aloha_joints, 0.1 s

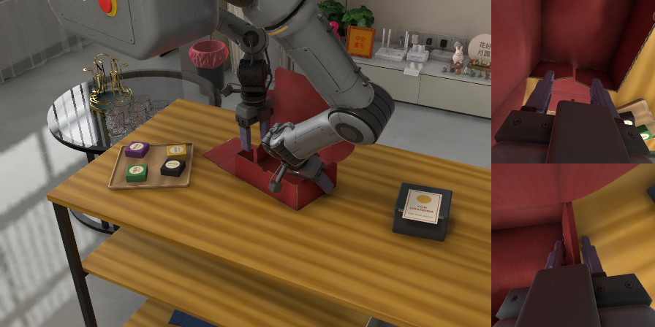R joints 30 27 -97 82 16 -67 78, 401 -134 32, 55 -20 -81, -5 -98 21, 29. L joints 57 20 -102 79 -60 -26 52, 395 92 81, 0 0 -100, -100 5 0, 61. Torso joints 645. Base. Camera -628 -902 933, 59 60 -54, 69 -72 -4
[0.987, 0.345, -1.783, 1.376, -1.040, -0.456, 0.914, 0.64, 0.516, 0.467, -1.695, 1.437, 0.280, -1.171, 1.366, 0.31, 0.645, 0.000, 0.000, 0.000]

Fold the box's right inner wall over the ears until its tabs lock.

[0.973, 0.334, -1.792, 1.341, -1.019, -0.447, 0.893, 0.66, 0.538, 0.479, -1.740, 1.462, 0.327, -1.181, 1.364, 0.17, 0.645, 0.000, 0.000, 0.000]
